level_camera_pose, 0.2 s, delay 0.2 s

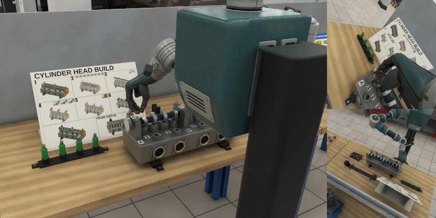R -75 433 949, 0 100 0, -89 0 45, 8, tips 14 32 124, 24 58 126, 6 51 124, -10 43 56, -22 42 51. Base. Camera 640, 1 42 91, 100 -3 0
R481608487500600500411500545008t500500500i500500500m500500500r500500500l500500500 B500500500

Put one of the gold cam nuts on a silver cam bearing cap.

R481609487499600500411500545000t502511497i498492497m500498499
